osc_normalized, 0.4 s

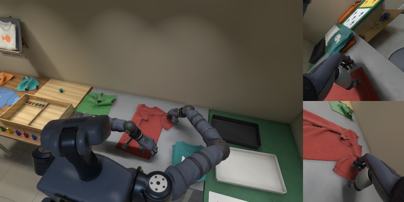R 624 -190 41, -1 0 -100, 57 82 -1, 42, tips 15 18 124, 21 76 126, 4 76 125, -13 76 122, -28 78 109. L 354 -91 39, 0 1 -100, 10 100 1, 41, tips 15 -19 124, 21 -75 125, 4 -75 125, -13 -76 122, -28 -78 109. Base. Camera -121 -270 1020, 66 20 -72, 27 -96 -2

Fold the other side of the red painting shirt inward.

[-0.002, 0.010, -0.067, 0.000, 0.000, 0.007, 0.11, 0.000, 0.000, 0.000, 0.000, 0.000, 0.000, 0.000, 0.000, 0.000, 0.000, 0.000, 0.000, 0.000, 0.000, 0.000, 0.000, -0.001, -0.061, 0.000, 0.000, 0.000, 0.13, 0.000, 0.000, 0.000, 0.000, 0.000, 0.000, 0.000, 0.000, 0.000, 0.000, 0.000, 0.000, 0.000, 0.000, 0.000, 0.000, 0.000, 0.000]
